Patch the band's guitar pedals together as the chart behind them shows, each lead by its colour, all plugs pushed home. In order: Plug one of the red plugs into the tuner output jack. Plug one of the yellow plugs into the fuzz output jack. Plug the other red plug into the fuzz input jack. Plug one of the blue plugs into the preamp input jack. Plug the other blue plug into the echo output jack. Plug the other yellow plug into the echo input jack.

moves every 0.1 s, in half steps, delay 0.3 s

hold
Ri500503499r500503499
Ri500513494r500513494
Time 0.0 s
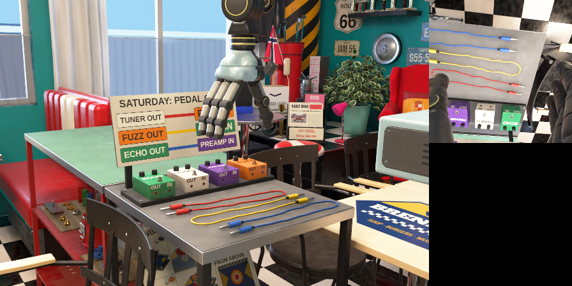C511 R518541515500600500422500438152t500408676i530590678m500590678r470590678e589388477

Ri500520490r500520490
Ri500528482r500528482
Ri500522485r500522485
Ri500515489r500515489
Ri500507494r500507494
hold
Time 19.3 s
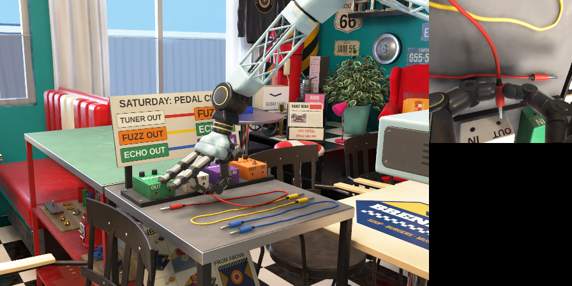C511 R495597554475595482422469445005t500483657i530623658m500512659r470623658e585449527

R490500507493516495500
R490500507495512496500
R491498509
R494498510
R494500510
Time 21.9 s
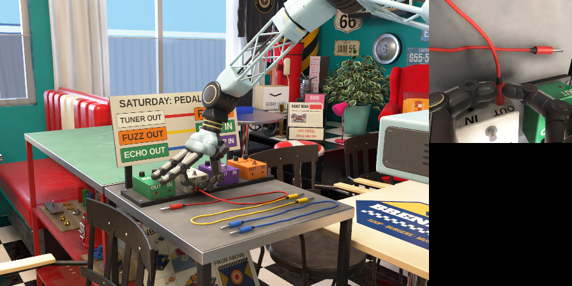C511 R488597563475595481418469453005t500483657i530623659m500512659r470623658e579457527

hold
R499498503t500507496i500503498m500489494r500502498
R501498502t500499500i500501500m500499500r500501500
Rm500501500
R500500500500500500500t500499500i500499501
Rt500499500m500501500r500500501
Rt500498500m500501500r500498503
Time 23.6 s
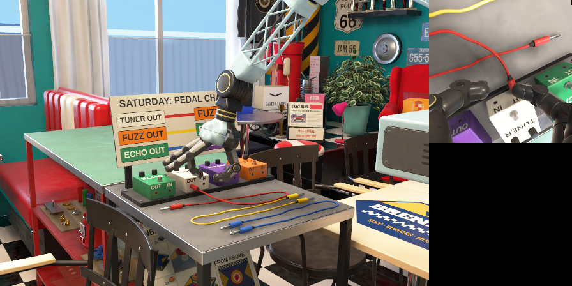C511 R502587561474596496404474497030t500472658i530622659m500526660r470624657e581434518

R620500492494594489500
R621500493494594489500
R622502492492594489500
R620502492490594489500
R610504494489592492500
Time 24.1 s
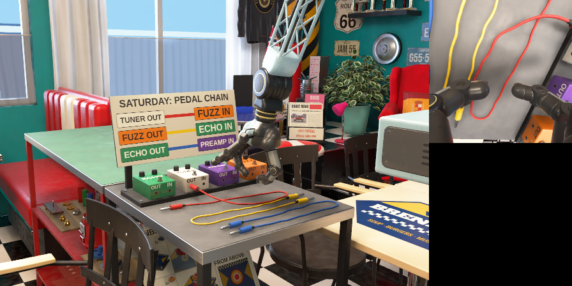C511 R536587560487598512437483576030t500472658i530622659m500526660r470625657e575418504

R598506494488586495500
R568512496489568497500
R533516499492548497500
R509514500495526498500
hold
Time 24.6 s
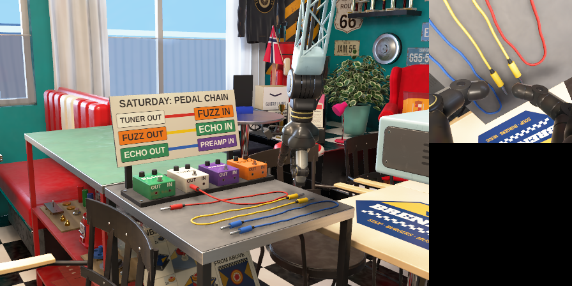C511 R564588558499600507512494599030t500472658i530622659m500526660r470625657e571417501

hold
R500518500501500497500
R497538499501502497500
R497550499499504498500
R500550500
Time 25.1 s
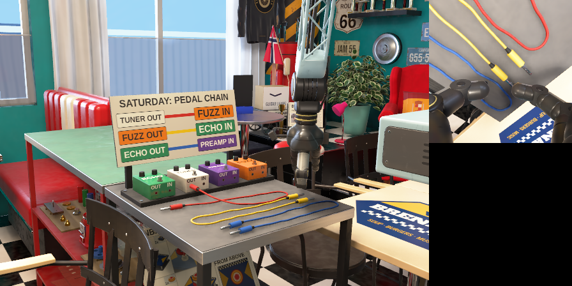C511 R565590558501600504524496597030t500472658i530622659m500526660r470625657e569419501

R500542500
R498528501
R500512500
hold
hold
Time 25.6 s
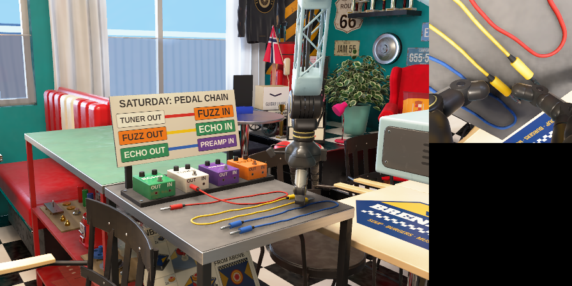C511 R565603558502600504526496596030t500472658i530622659m500526660r470625657e566428507

hold
R498500501t500502500i500503498m500498500
R496500500t500505500m500495500
R496500500m500495500
R496500500t500504500m500495500
R496500502t500503500m500495500
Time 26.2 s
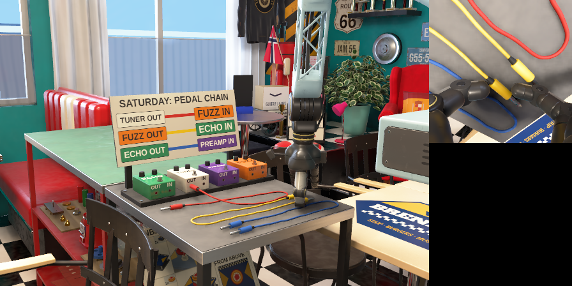C511 R565604558502600504526496596027t500474658i530623658m500524660r470625657e566429507

Rt500503500m500495500
R498500501t500498500m500494500
Rt500501499i500499501m500496498r500499501
R498504501502500499500t500507496i500494505m500488493r500494505
R498508501504500498500t500513493i500493506m500482488r500493506
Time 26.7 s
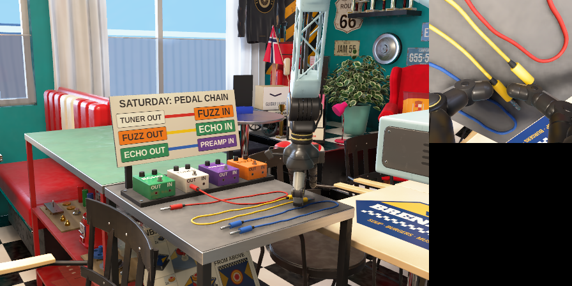C511 R564604558502600504526496596016t500478658i530625657m500518661r470625657e565429507

R499506498t500514492i500492506m500482488r500493506
Rt500510496i500492506m500485493r500492506
Rt500507498i500492506m500488495r500492506
Rt500505499i500492505m500491497r500492506
Rt500507498i500492505m500489495r500492505
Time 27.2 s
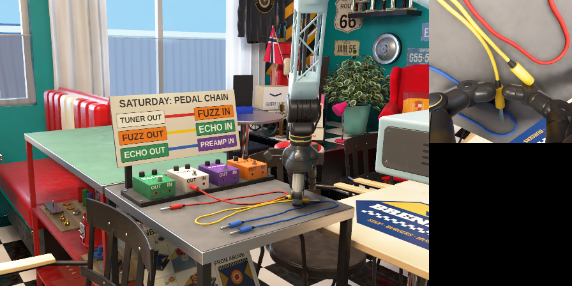C511 R563605558503600506526494596006t500482655i530617663m500512657r470618663e564430507

Rt500508497i500492505m500486493r500492505
Rt500510496i500492505m500484491r500493504
Rt500511495i500492505m500482489r500492505
R501500497500498500500t500513493i500492505m500480487
R502482495500488500500t500512493i500492505r500493504
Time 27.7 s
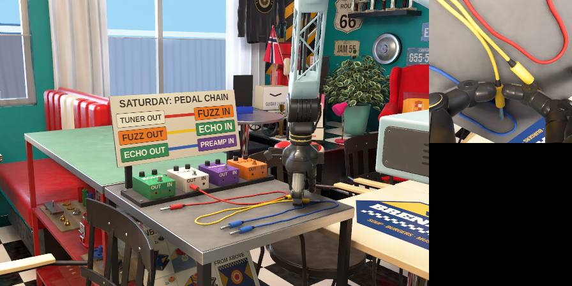C511 R563604558503600506526493596006t500482656i530608669m500511659r470608669e564430507

R500462496503472501500t500514493i500492505m500478486r500495503
R494458510504444500500i500495503r500497501
R485468524504422500500
R477482537507408501500
R474492541509402504500r500496501
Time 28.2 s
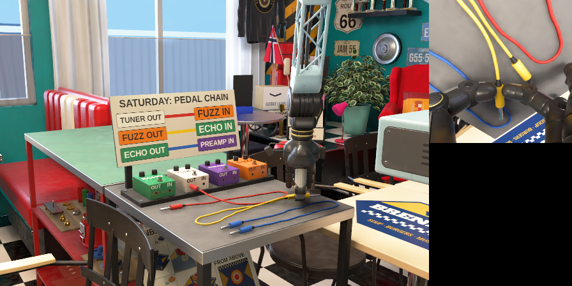C511 R563599558502600509510490599005t500483656i530600675m500512659r470601674e566426505

R474496541505404506500
R475498542506410508500i500500499r500496502
R476500540505414509500
R477500537503416510500
R476500540501416511500i500497501
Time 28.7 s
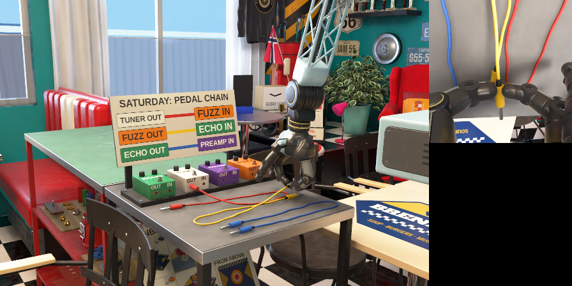C511 R556595569488599512425483564005t500483657i530598676m500512659r470596675e590424515

R474500541501412511500e602562548
R475500542498412510500
R473502543497414511500
R473506543497420511500
R475510538496440509500
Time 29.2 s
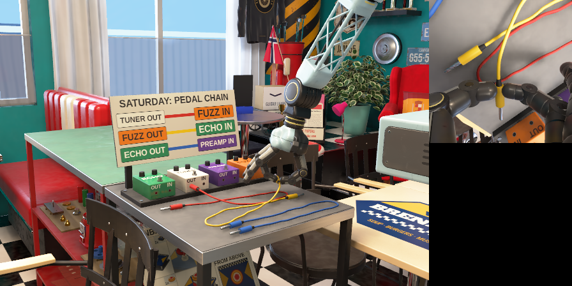C511 R548595579476597497404476488005t500483657i530595676m500512659r470595676e616438528

R478508527497462506500
R490504515499482503500
hold
hold
R499500498
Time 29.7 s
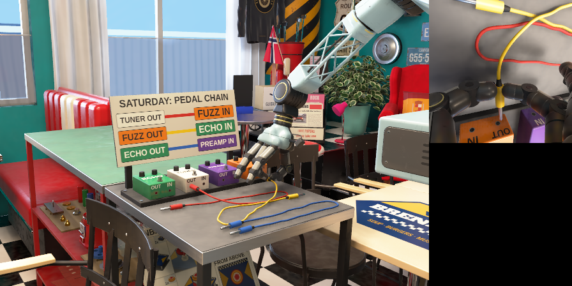C511 R543596588475595482422469445005t500483657i530595676m500512659r470595676e623456535

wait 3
R499500498
hold
hold
R500500500i500504499r500503498
Ri500514492r500514492
Ri500514492r500514492
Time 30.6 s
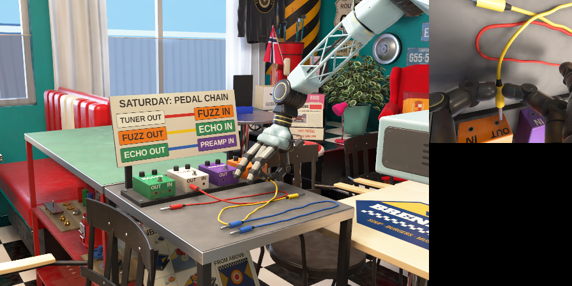C511 R543596588475595483422469445005t500483657i530595676m500512659r470595676e622457535

Ri500514492r500514492
Ri500514491r500514491
Ri500513490r500513490
Ri500513490r500512490
Ri500509492r500509492
Rr500504497
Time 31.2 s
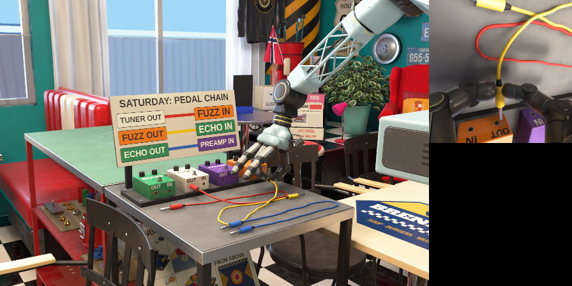C511 R543596588475595483422469445005t500483657i530615665m500512659r470615665e622457535

hold
hold
R498500505490506494500
R494500510481512490500
R490502512486510491500
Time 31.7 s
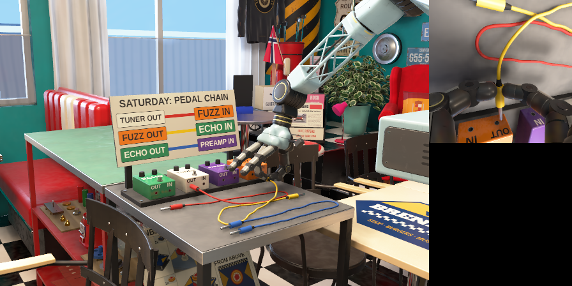C511 R543596588475595483422469445005t500483657i530626656m500512659r470624657e622457535

R491500509
R494498510
R494500510
R493502508
R493498508
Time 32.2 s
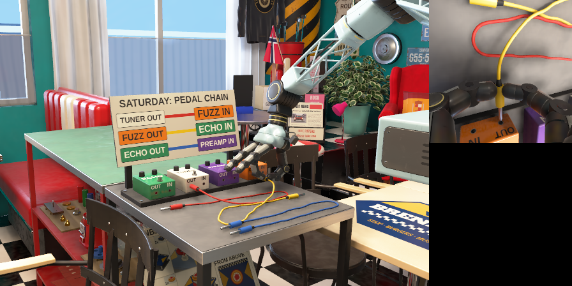C511 R541596590479595476417469453005t500483657i530626655m500512659r470624657e616462537

hold
hold
hold
hold
R497500506
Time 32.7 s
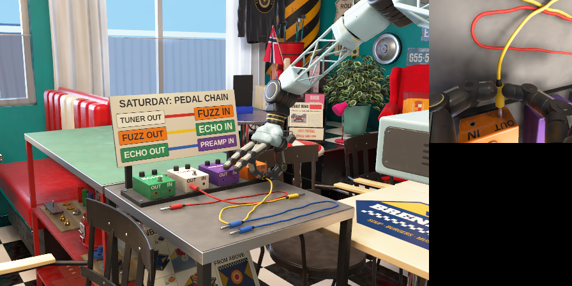C511 R540596592479595475417469453005t500483657i530626655m500512659r470624657e615464537

R491500514501502502500
R487500518
R486498521500500500500
R486500521
R485498524
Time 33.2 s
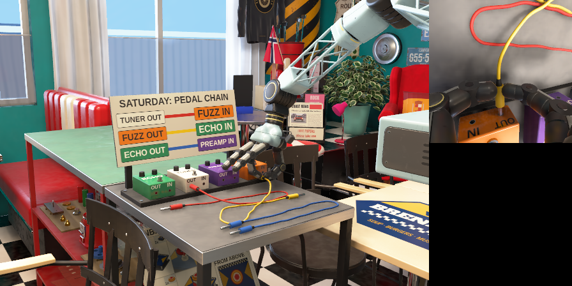C511 R539597594478595476417469453005t500483657i530626655m500512659r470624657e615465537

R485498524
R487500518
R490498515
hold
R494498510
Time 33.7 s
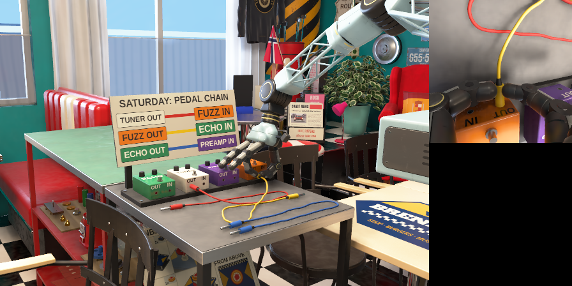C511 R536597597478594475417469453005t500483657i530626655m500512659r470624657e611469538

R498498505
hold
hold
R499500503t500510494m500483489r500502498
R500500500t500504498m500494497r500501499
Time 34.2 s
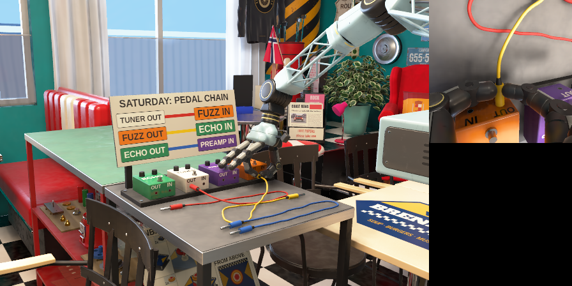C511 R536597597478595476417469453005t500483657i530626655m500512659r470624657e611468538

Rt500499500m500499500r500499500
Rm500501500r500499501
Rt500499500
Rt500499500m500501500
R499496498t500497500m500503500
R499488498t500492501m500508500
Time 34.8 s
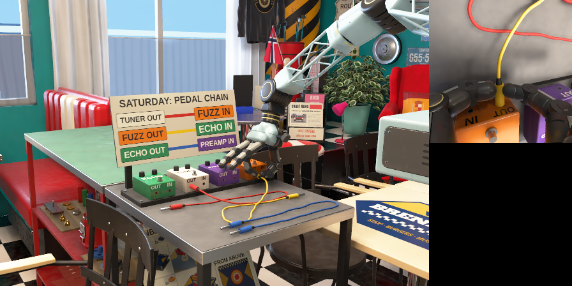C511 R536596597478595476417469453008t500482657i530626655m500513660r470624657e611468538

R500474496500496500500t500488502i500499501m500512500
R495462487502490499500t500492500m500509500r500501500
R469460462505480497500t500497500
R435466437507470496500
R414480421509466495500
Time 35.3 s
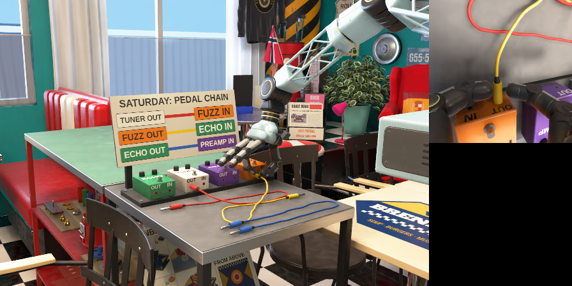C511 R536593596479595476418469451025t500474658i530626656m500522660r470624657e612464537

R407494418509466495500t500501500
R406500416507466496500
R405500417507466496500
R405498417510466497500e429486476
R404500415511466499500
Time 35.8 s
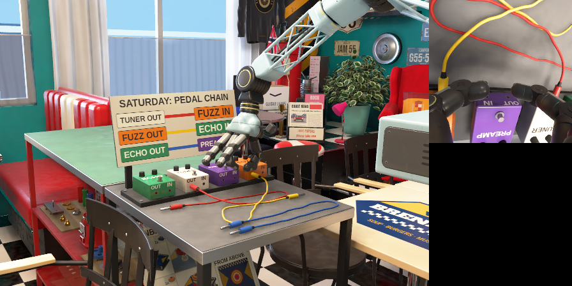C511 R517587578489597478435476428029t500473658i530625656m500525660r470625657e596454531

R406502416509466500500
R407500418509466500500
R411502420510466502500
R422504428510466502500
R449510454508470503500
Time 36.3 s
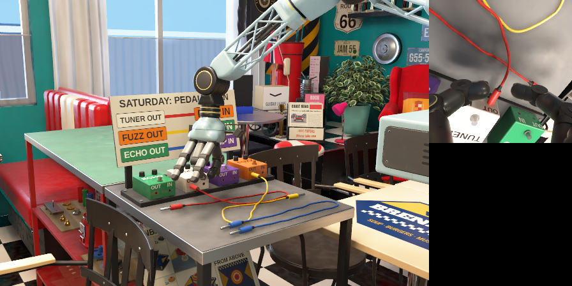C511 R494587557496599484459484410028t500473658i530625656m500525660r470625657e580451526

R475512479505476502500
R495508496503486501500
hold
hold
R500500500
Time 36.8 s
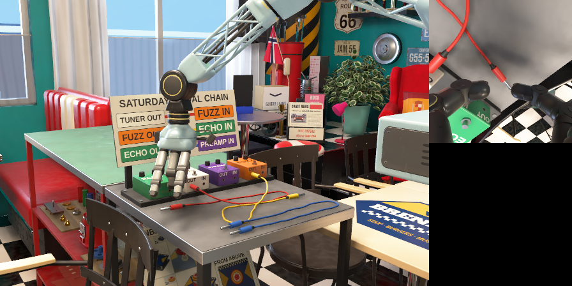C511 R477590542499600491488491401028t500473658i530625656m500525660r470625657e565451519

hold
hold
R503500501
hold
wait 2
R500518500500498500500
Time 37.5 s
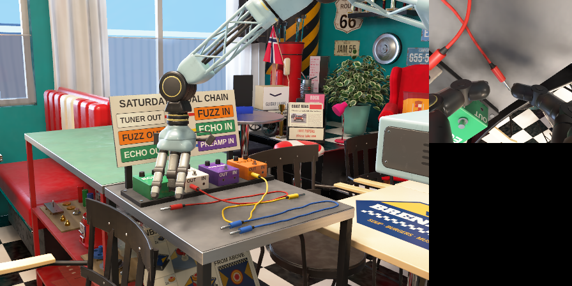C511 R477590542499600491489491401028t500473658i530625656m500525660r470625657e565451519

R502538499500496500500
R502552499500494500500
R501552502
R501544502
R500530500500498500500
